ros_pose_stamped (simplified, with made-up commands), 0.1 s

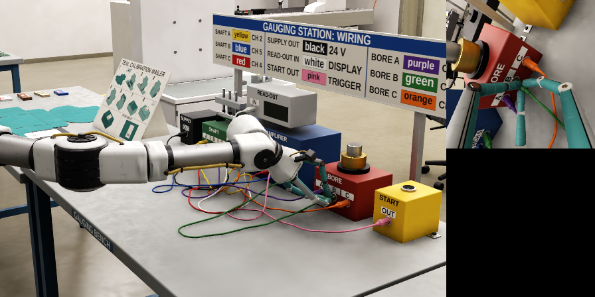R 896 -489 897, 77 9 -63, -63 -8 -77, 6, tips 0 -5 196, 9 5 198, -11 7 198. Base. Camera 98 -1719 1447, 38 88 -28, 92 -40 -1
pose: {position: {x: 0.8964, y: -0.4893, z: 0.8974}, orientation: {x: -0.677, y: 0.598, z: -0.286, w: 0.320}}
gripper: {position: 0.0060}
thumb: {thumb_x: 0.0000, thumb_y: -0.0047, thumb_z: 0.1962}
index: {index_x: 0.0089, index_y: 0.0054, index_z: 0.1983}
middle: {middle_x: -0.0110, middle_y: 0.0071, middle_z: 0.1976}
base: {forward: 0.0000, left: 0.0000, turn_left: 0.000}

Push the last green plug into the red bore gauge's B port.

pose: {position: {x: 0.9034, y: -0.4859, z: 0.8985}, orientation: {x: -0.677, y: 0.597, z: -0.286, w: 0.321}}
gripper: {position: 0.0290}
thumb: {thumb_x: 0.0000, thumb_y: 0.0024, thumb_z: 0.1936}
index: {index_x: -0.0311, index_y: -0.0056, index_z: 0.1778}
middle: {middle_x: 0.0270, middle_y: -0.0059, middle_z: 0.1786}
base: {forward: -0.0001, left: 0.0001, turn_left: 0.000}
